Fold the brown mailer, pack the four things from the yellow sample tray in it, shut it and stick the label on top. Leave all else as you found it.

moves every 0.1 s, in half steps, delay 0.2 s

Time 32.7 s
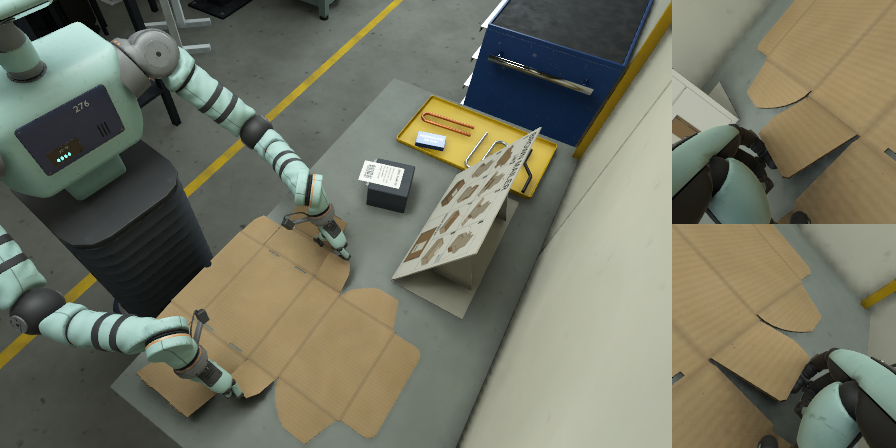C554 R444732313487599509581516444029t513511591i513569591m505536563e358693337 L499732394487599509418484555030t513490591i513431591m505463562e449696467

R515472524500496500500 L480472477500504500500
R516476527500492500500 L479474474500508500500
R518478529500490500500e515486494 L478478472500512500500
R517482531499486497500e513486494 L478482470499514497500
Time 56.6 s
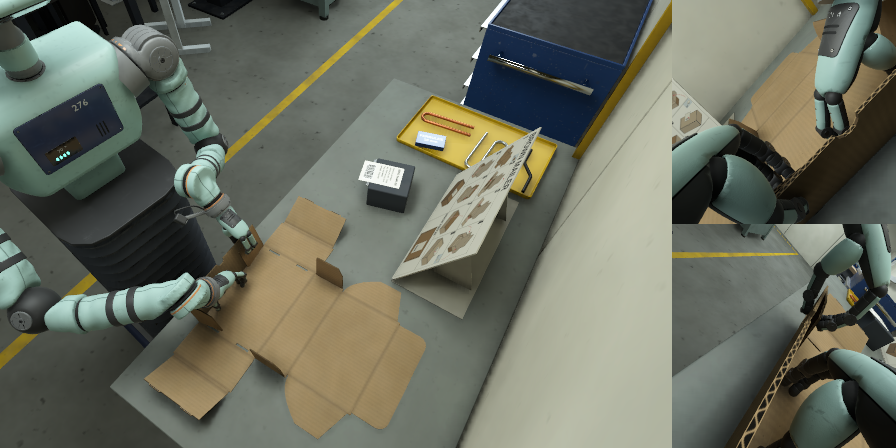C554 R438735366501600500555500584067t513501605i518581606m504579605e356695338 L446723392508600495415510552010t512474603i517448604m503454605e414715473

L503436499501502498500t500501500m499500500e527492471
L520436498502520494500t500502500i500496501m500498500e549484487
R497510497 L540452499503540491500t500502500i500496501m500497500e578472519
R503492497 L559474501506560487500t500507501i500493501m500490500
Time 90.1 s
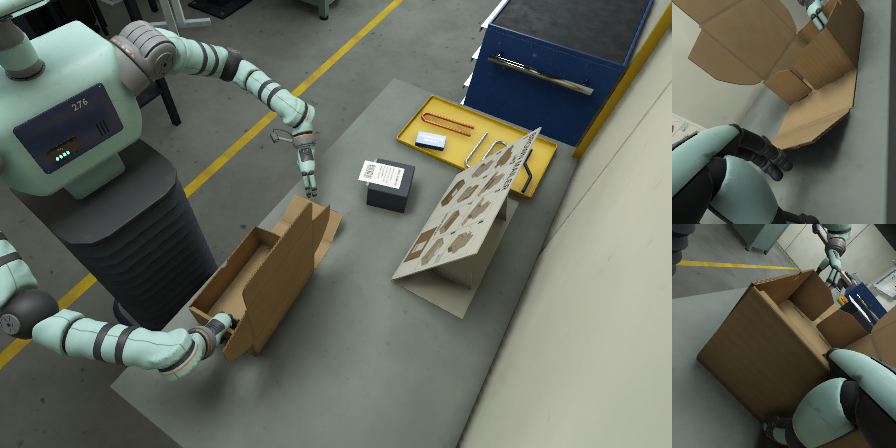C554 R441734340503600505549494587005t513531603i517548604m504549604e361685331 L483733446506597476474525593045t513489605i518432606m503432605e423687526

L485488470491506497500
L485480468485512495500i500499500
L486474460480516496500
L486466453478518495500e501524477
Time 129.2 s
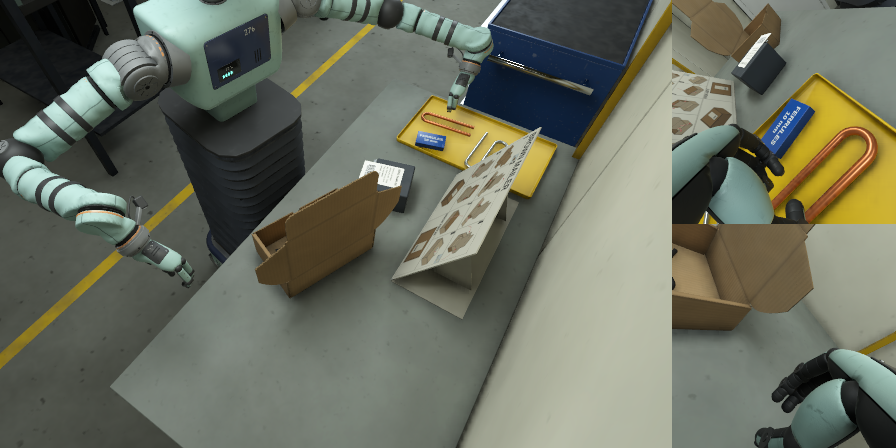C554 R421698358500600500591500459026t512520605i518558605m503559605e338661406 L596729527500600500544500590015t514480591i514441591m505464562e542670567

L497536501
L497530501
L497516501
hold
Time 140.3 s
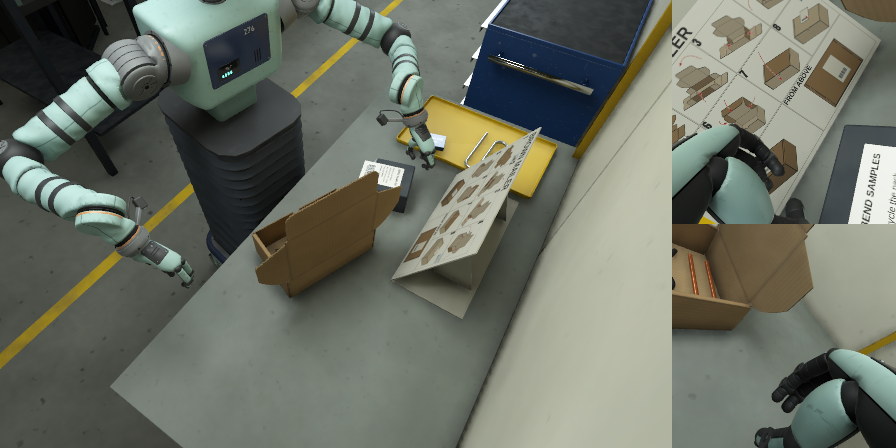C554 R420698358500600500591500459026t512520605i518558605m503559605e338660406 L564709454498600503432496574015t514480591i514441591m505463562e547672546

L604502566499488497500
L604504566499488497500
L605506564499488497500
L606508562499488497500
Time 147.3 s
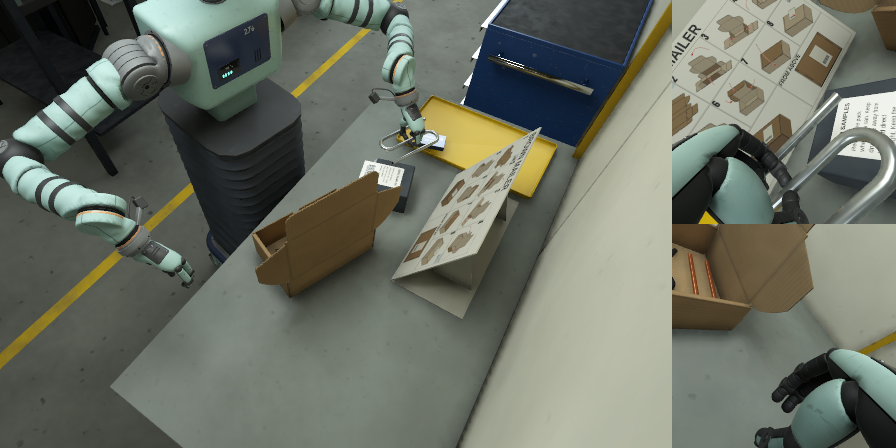C554 R421698358499600500591500459026t512520605i518558605m503559605e338660406 L546706461497600504440495580001t514473590i516457592m506463553e546670554

L409490417502506501500
L412492416499508502500
L417494413499508502500
L418498412499508502500
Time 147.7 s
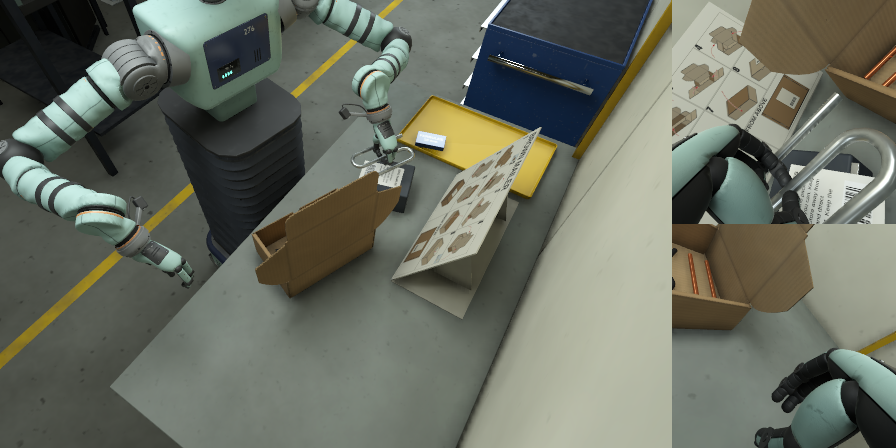C554 R421698358499600500591501459026t512520605i518558605m503559605e338660406 L527705442497600506445494583001t514473590i516457592m506463553e545675529

L418500412499510502500
L420500410499510502500
L420500410499508502500
L420500412499508502500
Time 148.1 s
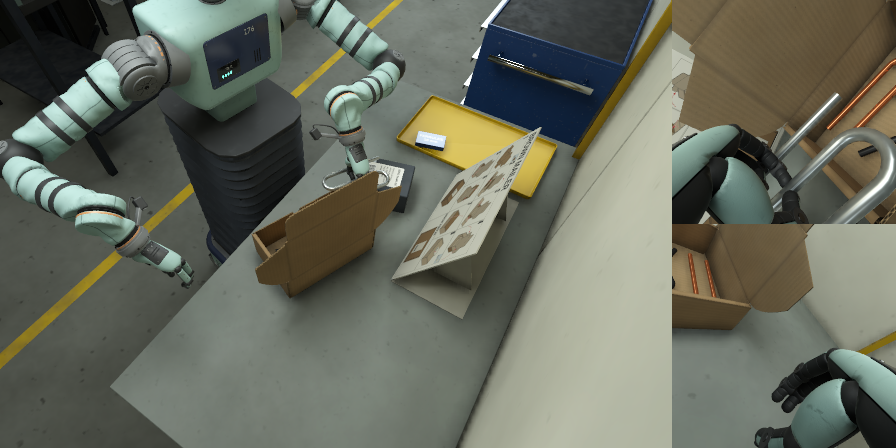C554 R420698358499600500591500459026t512520605i518558605m503559605e338660406 L509706421497600507450492586001t514473590i516457592m506463553e537676505

L421502413499510502500
L429512422497510501500
L443526437497506501500
L468552464497504501500
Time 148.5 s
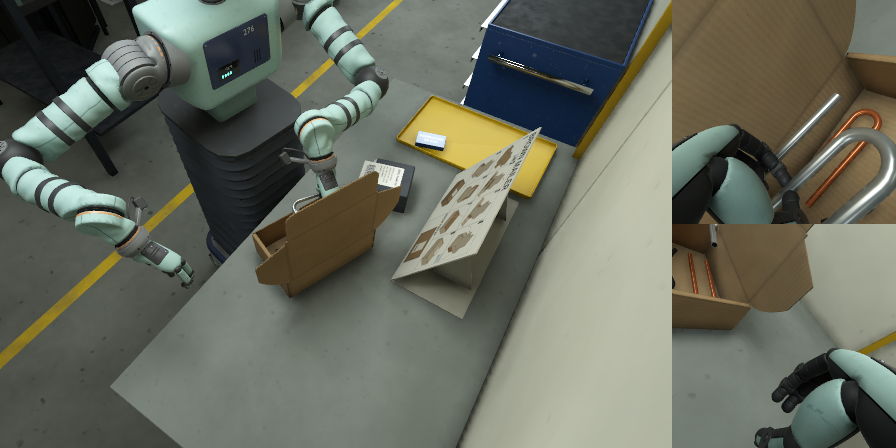C554 R420698358500600500591500459026t512520605i518558605m503559605e338660406 L492708403497600509456491589001t514473590i516457592m506463553e523674486

L489576488
L500588500t502492497i502510492m500499499
L503584503
L505570504
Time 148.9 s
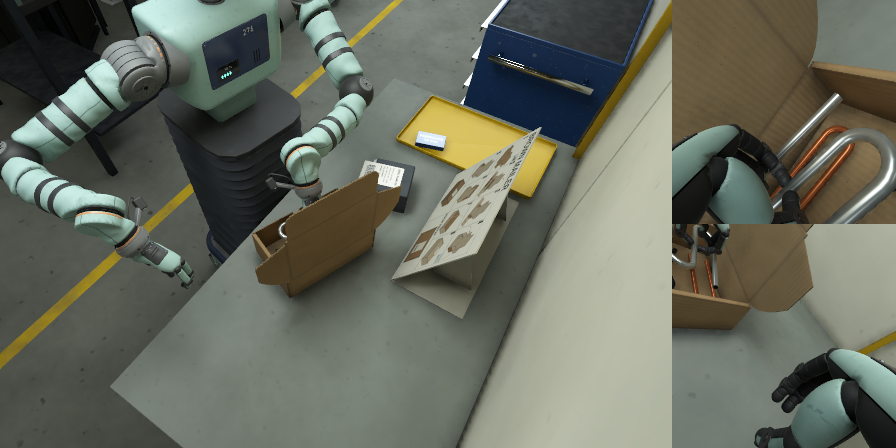C554 R421698358500600500591500459026t512520605i518558605m503559605e338660406 L489725399496600508457491590001t514473590i516457592m506462553e515678484

L505554504
L503530505
L501508504
hold
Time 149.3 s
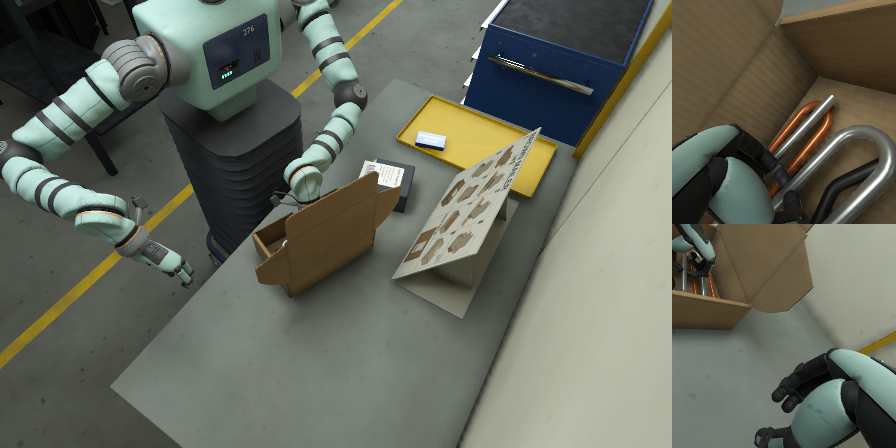C554 R420698358500600500591500459026t512520605i518558605m503559605e338660406 L489735399496600508457491590002t515474590i516457591m506462552e513682485

hold
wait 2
L501496504
L503496505
hold
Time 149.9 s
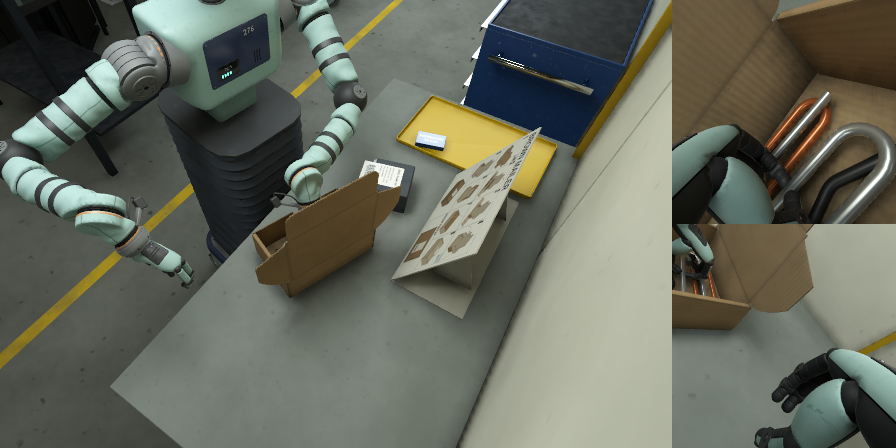C554 R420698358500600500591500459026t512520605i518558605m503559605e338660406 L490735400496600508457491590002t515474591i516457591m506462552e513683486

hold
L499496502
Lt500493497i502508494
Lt500498499i501503498
Lt500501500i500499500
Lt500502500i500499500
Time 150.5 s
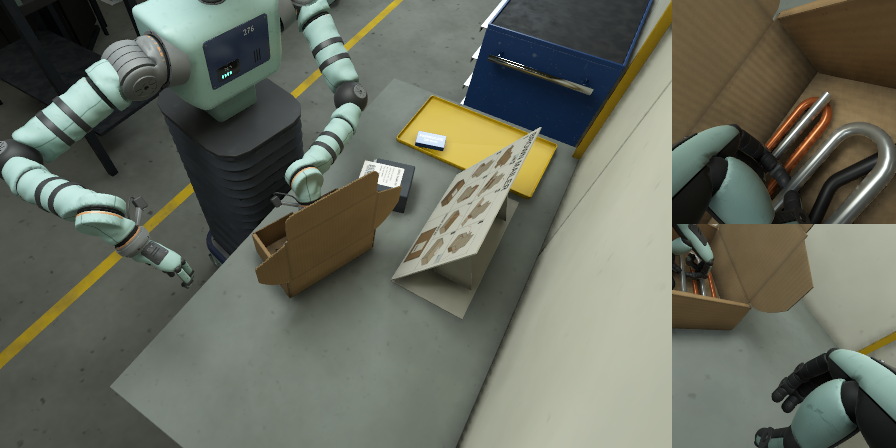C554 R420698358500600500591500459026t512520605i518558605m503559605e338660406 L490735400496600508457491590002t515474591i516457591m506462552e513683486

Lt500502500i499498500
Lt500503500i499498500
Lt500505500i499493500m500500502
Lt499508500i499487500m500501505
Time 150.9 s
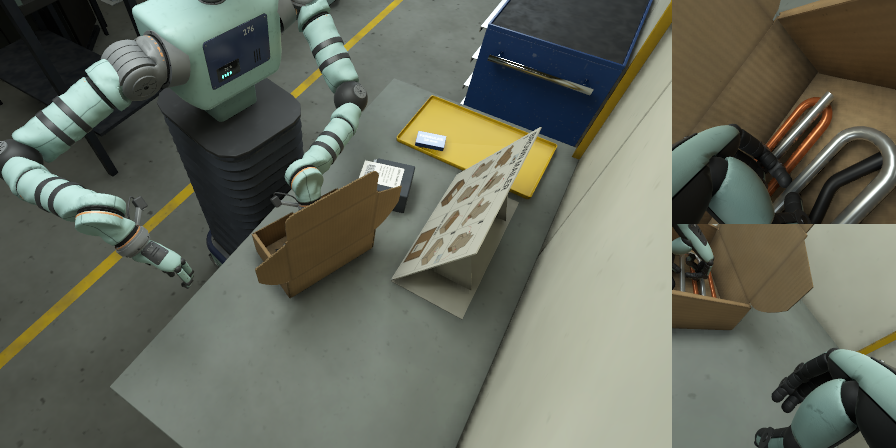C554 R420698358500600500591500459026t512520605i518558605m503559605e338660406 L490735400496600508457491590005t515476591i516455592m506462552e513683486

Lt499505500i499488500m500500506
Lt499501500m500500505
L501490503t500498500i499495500m500500505
L501450503
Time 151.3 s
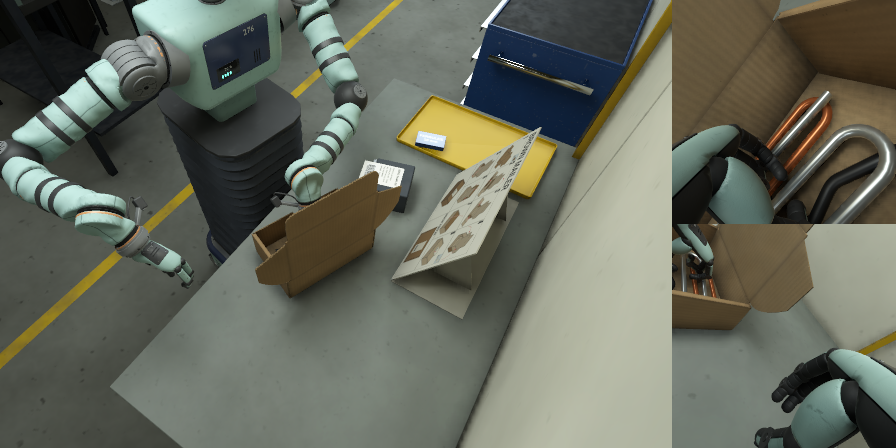C554 R420698358500600500591500459026t512520605i518558605m503559605e338660406 L490735400496600508457491590017t514483591i515443592m506463557e513683486

L499406502t500498500m500501503e521468488
L501390504i500501500e524460485
L505392510500502500500
L526414530500506500500
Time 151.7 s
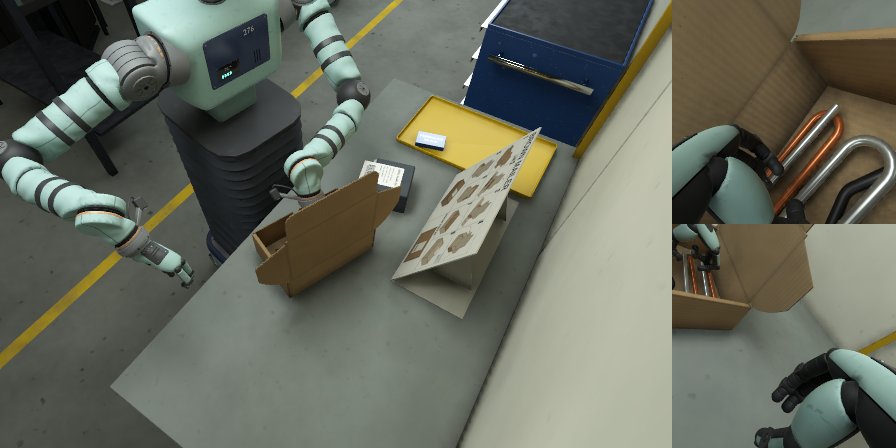C554 R420698358500600500591500459026t512520605i518558605m503559605e338660406 L490722399496600507457492590016t514480591i514440592m506463561e517677484

L543442548500510500500
L534470537500508500500
L513490517
hold
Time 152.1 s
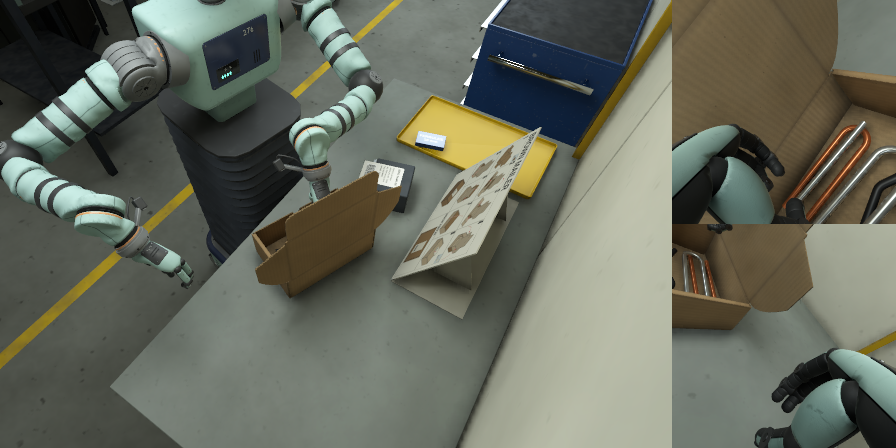C554 R420698358500600500591500459026t512520605i518558605m503559605e338660406 L496706406497600507462493592015t514480591i514441592m506463562e526674489

hold
hold
hold
Lt500501501i500499502m500500501
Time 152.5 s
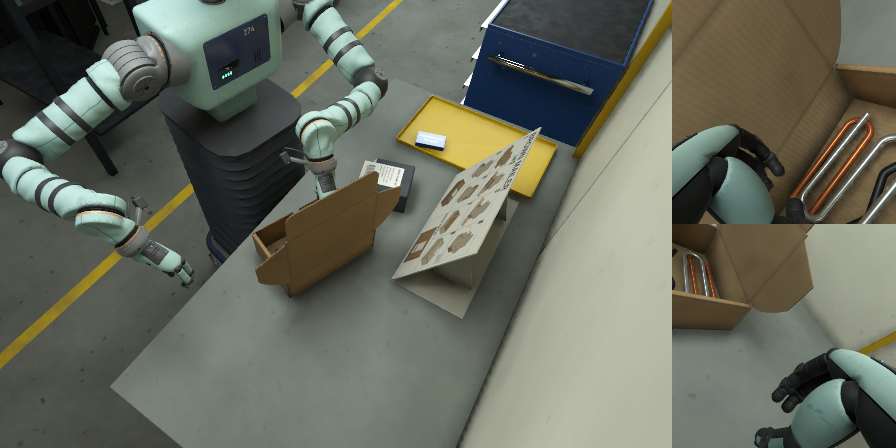C554 R420698358500600500591500459026t512520605i518558605m503559605e338660406 L496706406497600507462492592015t514480591i514441592m506463562e526674489

Lt500505506i500493508m499499510
Lt500516513i501481513m498492527
L499496502t501524512i502475511m498468540
Lt500525507i504479505m499450533
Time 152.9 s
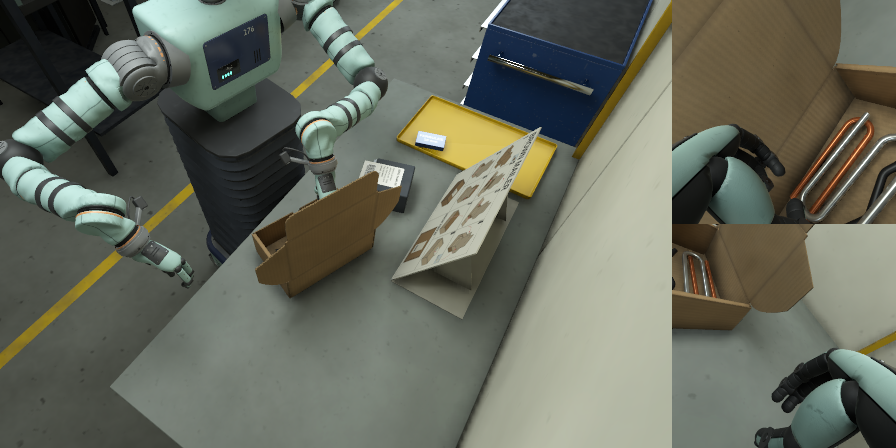C554 R421698358500600500591500459026t512520605i518558605m503559605e338660406 L497706407497600507462492592024t514485597i514434600m505463572e526674489

Lt499517501m500460518
Lt498508499i502495499m500472503
Lt498504499m500488500
hold
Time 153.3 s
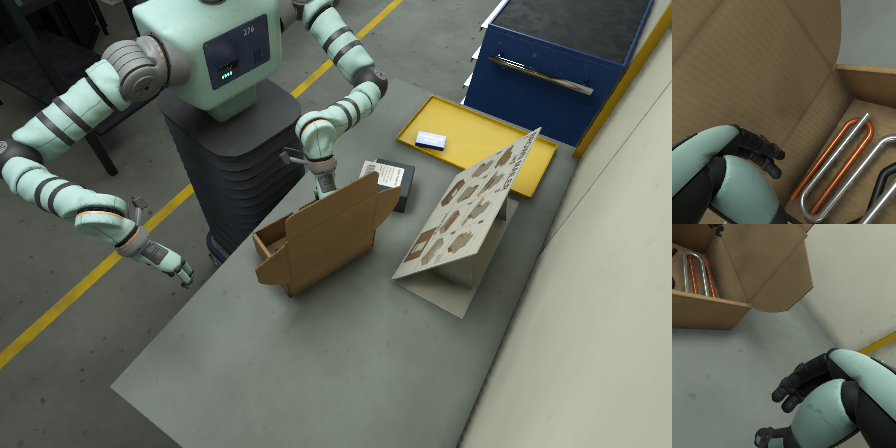C554 R420698358500600500591500459026t512520605i518558605m503559605e338660406 L497706406497600507462492592081t514509604i517413605m504417605e526674489

hold
L537494540498510499500t500494502i500501501m500502500
L575492580498520499500t500495501i500505501m500505500
L590490597497524501500t500496501i500504501
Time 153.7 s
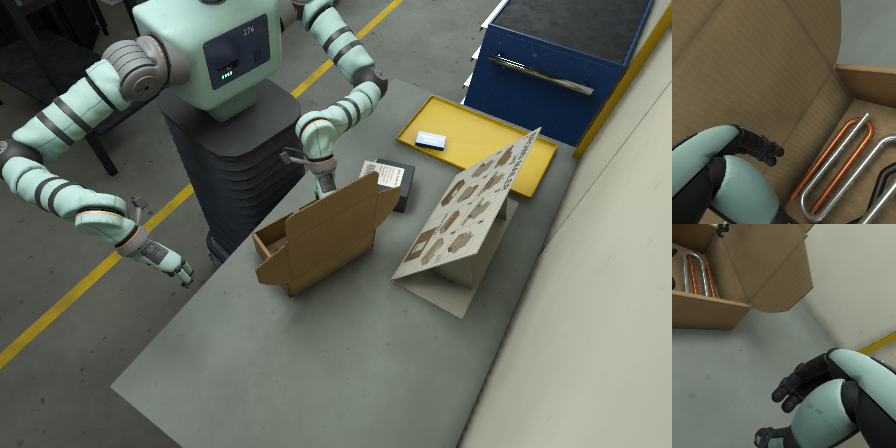C554 R420698358500600500591500459026t512520605i518558605m503559605e338660406 L497706407497600507463492593081t512511603i518411604m503411605e529675493

L590492597497524501500t500498501i500503501m500500499
L589496595498522499500t500493501i500505501m500501500
L587498592498522499500t500498500i500502500m500502500
L587500594500522500500t500494501i500503500
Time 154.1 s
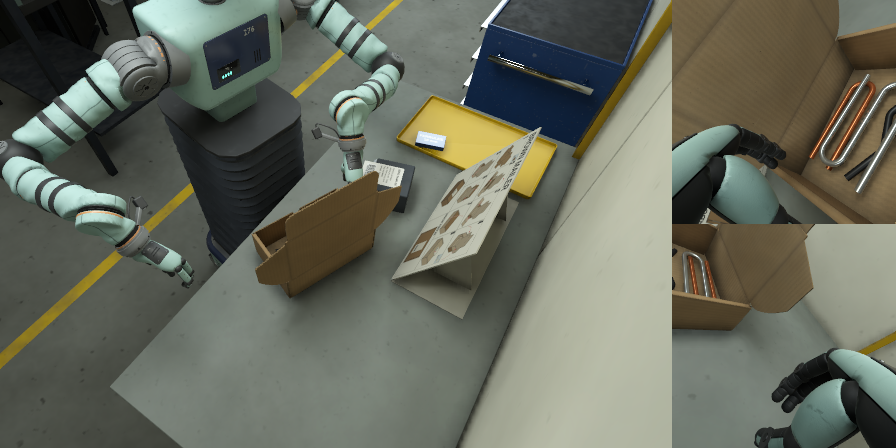C554 R421698358500600500591500459026t512520605i518558605m503559605e338660406 L517705427498600505480495598079t513506605i517415605m503414605e542675518

L588502597500522500500t500487502i500507502m500505501
L588502597498522499500t501479502i500512502m500507500
L586502598497520501500t501484500i500510501e501478606
L583504599499518502500t500492499i500506500m500503500e493478597
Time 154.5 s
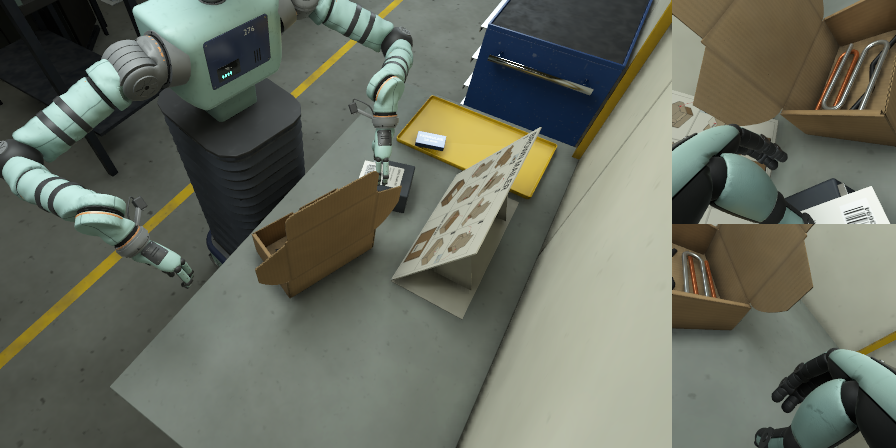C554 R420698358500600500591500459026t512520605i518558605m503559605e338661406 L538705450499600503499497600058t513492607i517423607m503419606e547671544

L579506600500518500500t499519498i500489498m500495500e487474589
L576504601498516499500e484472581
L575504603498516499500t500518498e482474572
L575506605500516500500e482478559
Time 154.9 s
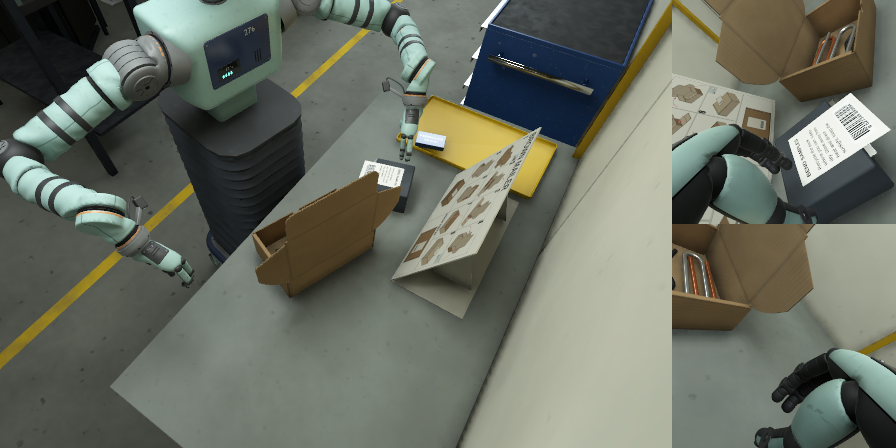C554 R421698358500600500591500459026t512520605i518558605m503559605e338660406 L554707468499600502511498599058t513492607i517424607m503420606e545666564

L574506602500516500500
L572508600500516500500
L566514594500514500500
L544542563500508500500
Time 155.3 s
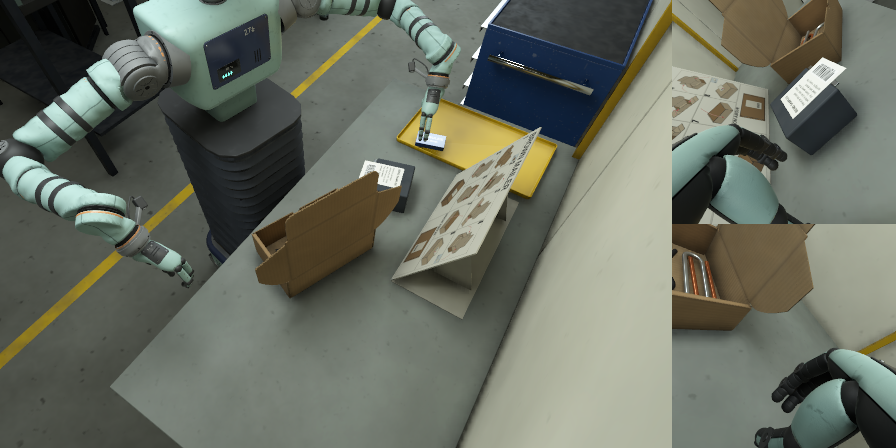C554 R421698358500600500591500459026t512520605i518558605m503559605e338661406 L570708490499600500523500597075t513504605i517418606m503417605e541661576

L520564530501504498500
L505548510
hold
L497500501
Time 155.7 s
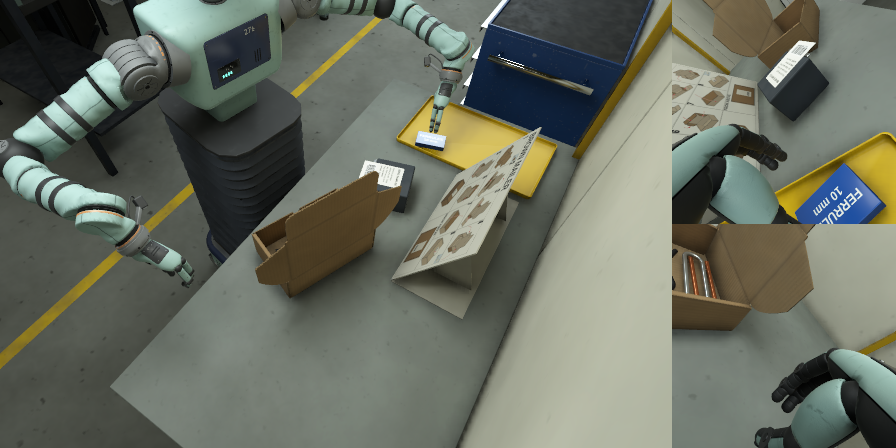C554 R421698358500600500591500459026t512520605i518558605m503559605e338661406 L578718502500600499528501596075t513505605i517418606m503417605e539666576

hold
hold
hold
hold
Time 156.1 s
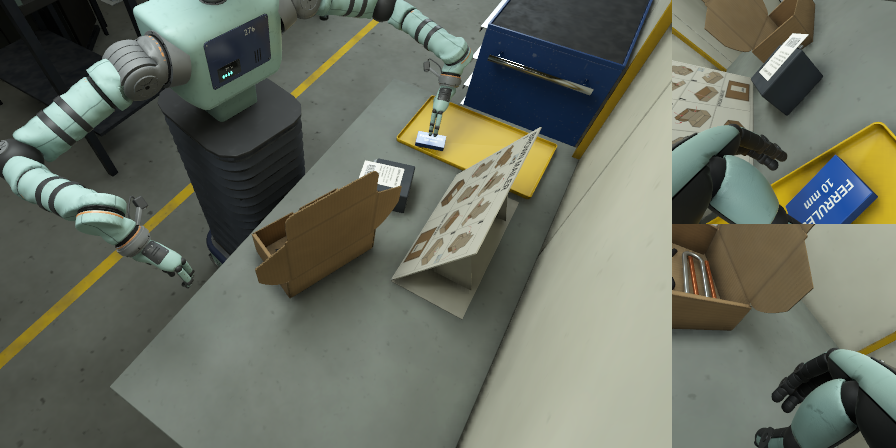C554 R421698358500600500591500459026t512520605i518558605m503559605e338661406 L579719502500600500528500596075t513505605i517418606m503417605e539666576

L496496499
hold
L497498501
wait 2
L498522499t500498500i500502500
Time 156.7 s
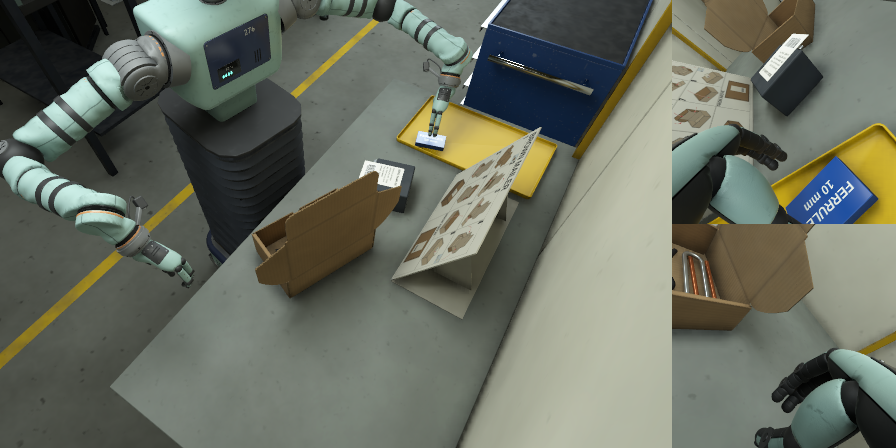C554 R421698358500600500591500459026t512520605i518558605m503559605e338661406 L578719502500600500528500596075t513505605i517418606m503417605e539666576

L497548497t500493501i500503501m500502500
L498550499t500498500i500500499
L498542499t500496501i500501500
L498536499t500487501i500508501m500505500
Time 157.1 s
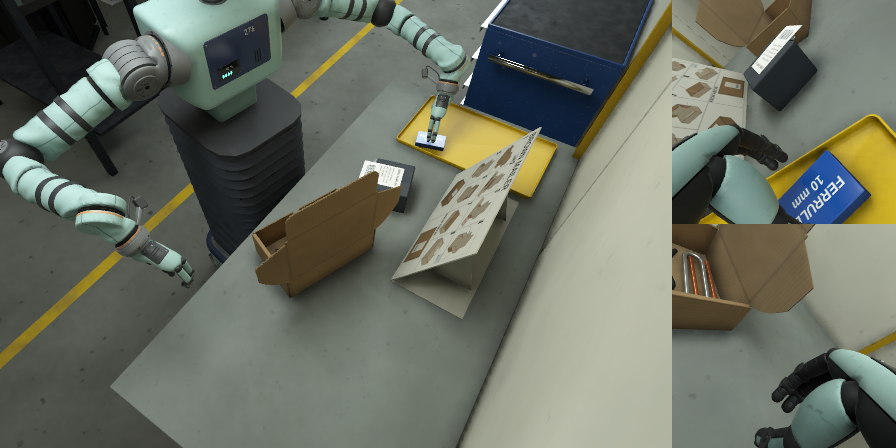C554 R421698358500600500591500459026t512520605i518558605m503559605e338661406 L578729501500600500528500596069t513501605i517419606m503419605e538671574

L499530502t500500499i500501500m500502500
L499516502t500494500i500504500m500503500
Lt500507499i500496499m500499500
L497498501i500498499
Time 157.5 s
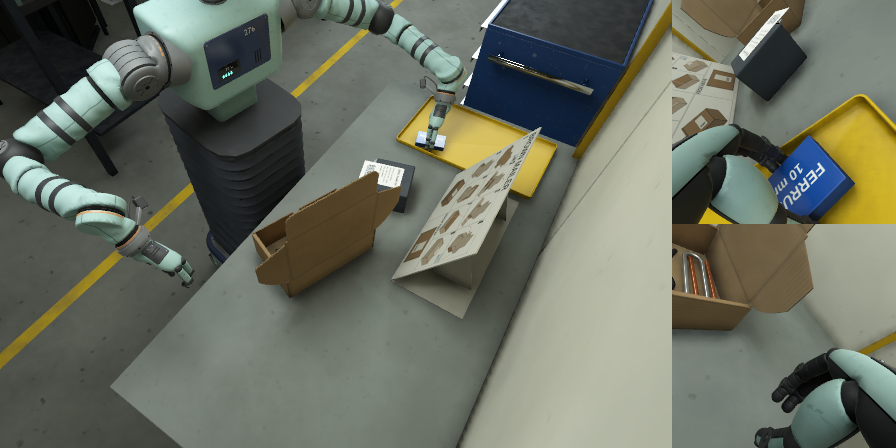C554 R421698358500600500591500459026t512520605i518558605m503559605e338661406 L578734501500600500528500596061t513496605i517423606m503421605e537675572

hold
Lt500500499i500501500m500503500
Lt500498500i500504500m500505500
Lt500497500i500505500
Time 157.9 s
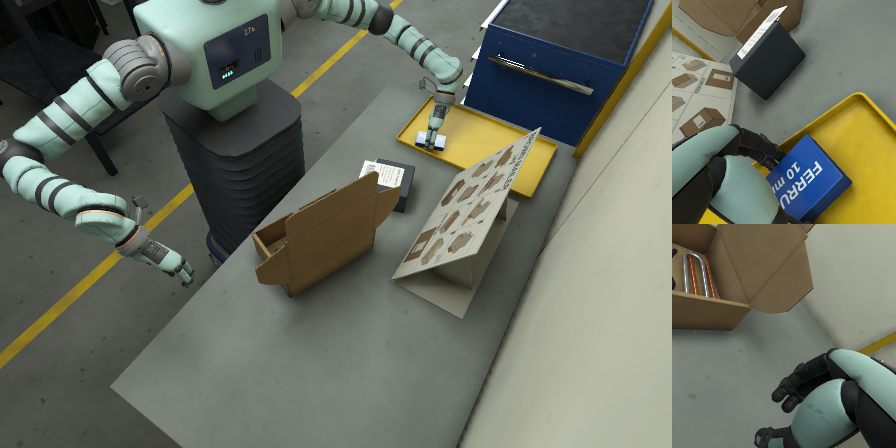C554 R421698358500600500591500459026t512520605i518558605m503559605e338661406 L578734501500600500528500596065t513499605i517421605m503422605e537675572

Lt500496500m500505500
Li500504500m500505500
Lt500497500i500505500m500505500
Lt500497500m500505500
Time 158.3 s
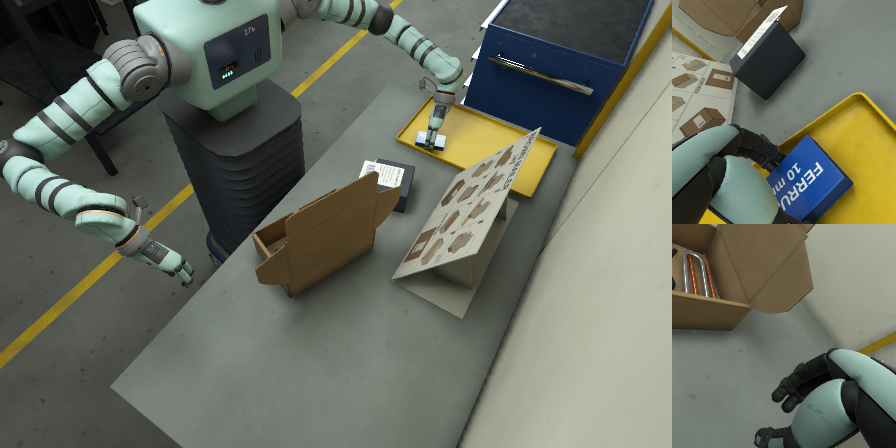C554 R421698358500600500591500459026t512520605i518558605m503559605e338661406 L578734501500600500528500596055t513495605i517427605m504428606e537675572

Lt500496500i500505500m500505500
Lt500501500i500505500m500500499
Lt500496500i500502500m500501499
Lt500488499i500506499m500503499
Lt501479498i500510499m500506499
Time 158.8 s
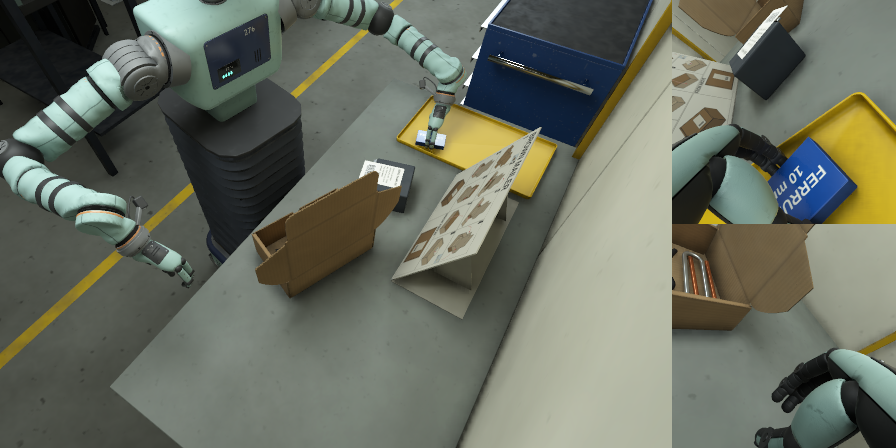C554 R421698358500600500591500459026t512520605i518558605m503559605e338661406 L578734501500600500528500596053t513496605i517431605m504430605e537675572

Li500511499m500507499
Lt501480498i500514499m500509499
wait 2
L499486502
L499476502
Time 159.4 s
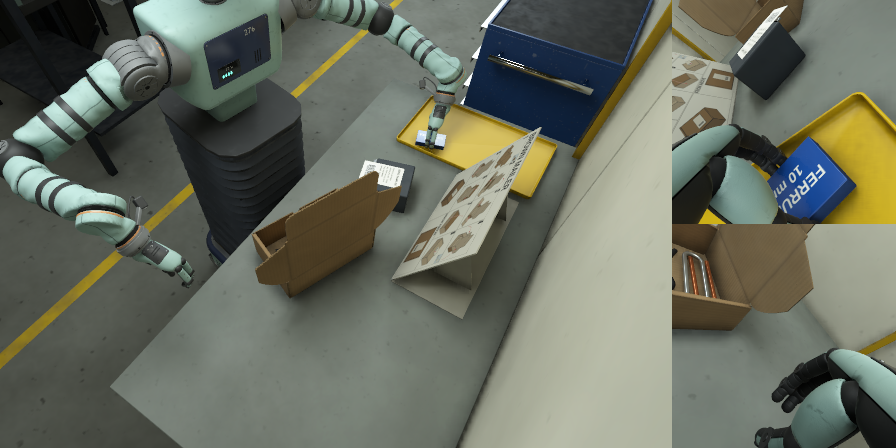C554 R421698358500600500591500459026t512520605i518558605m503559605e338661406 L578734501500600500528500596049t513493605i518432606m503431605e537675572

L497464501
L496450499
L487438489
L473432474500498500500
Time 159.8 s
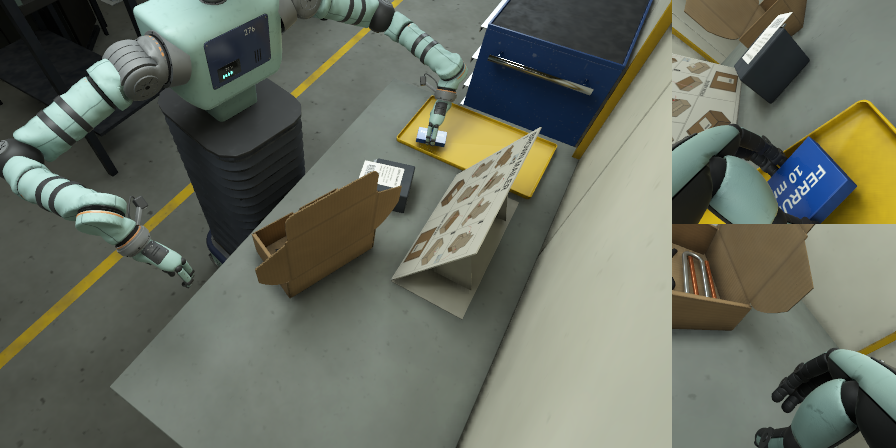C554 R421698358500600500591500459026t512520605i518558605m503559605e338661406 L578729501500600500528500596049t513493605i518432606m503432605e538671574

L450444448502494501500
L428458425501492503500
L417466413501490503500
L413468412500490500500
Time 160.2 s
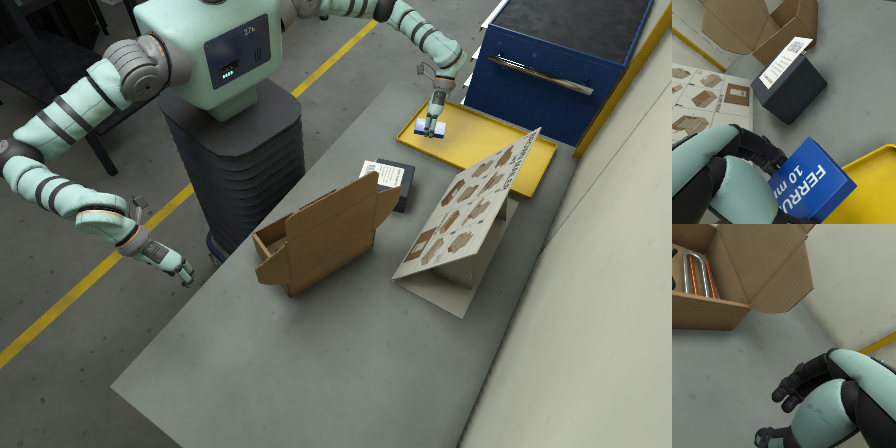C554 R421698358499600500591500459026t512520605i518558605m503559605e338661406 L568716490500600501524499597049t513493605i518432606m503432605e540666574

L413466412500490500500
L414466410500490500500e521516437
L414468410500490500500e519522424
L413470412501488503500e516520413
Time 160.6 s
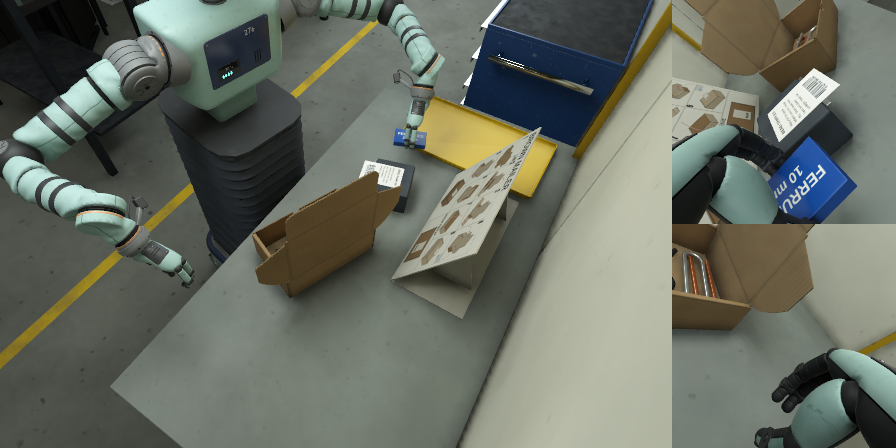C554 R421698358499600500591500459026t512520605i518558605m503559605e338660406 L549709471500600503517497599049t513493605i518432606m503432605e545667564

L411476412502484501500e514520401
L412482410502480501500e507522391
L412486410502480501500e497520381
L414490408502480501500e486516377
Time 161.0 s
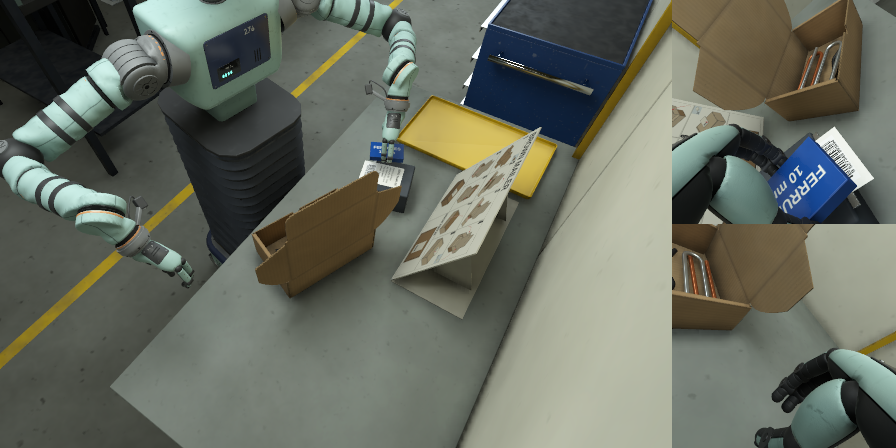C554 R421698358499600500591501459026t512520605i518558605m503559605e338661406 L530705451500600505505495600049t513493605i518432606m503432605e547671542

L420496406502482501500e474514375
L423502403500486500500
L423504403500490500500
L425506401500490500500
